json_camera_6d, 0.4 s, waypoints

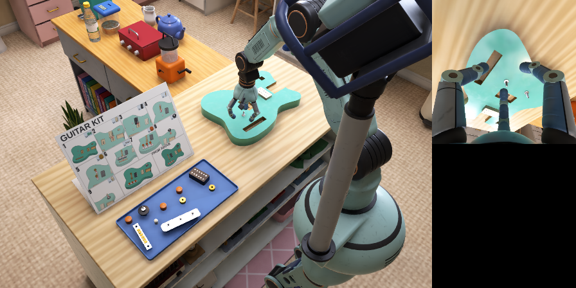R 108 -119 1465, -2 67 75, -72 -53 45, 62, tips 0 -39 147, 34 20 147, -34 19 147. Base. Camera 1105, 1 -68 -74
{"arm": {"position": [0.108, -0.119, 1.465], "rotation": [-0.693, 0.528, -0.491, -0.720, -0.528, 0.450], "gripper": 0.062, "thumb": [0.000, -0.039, 0.147], "index": [0.034, 0.020, 0.147], "middle": [-0.034, 0.019, 0.147]}, "base": [0.000, 0.000, 0.000]}

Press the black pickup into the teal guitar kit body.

{"arm": {"position": [0.029, -0.024, 1.386], "rotation": [-0.635, 0.563, -0.529, -0.772, -0.484, 0.411], "gripper": 0.062, "thumb": [0.000, -0.038, 0.146], "index": [0.034, 0.020, 0.147], "middle": [-0.034, 0.019, 0.147]}, "base": [0.000, 0.000, 0.000]}
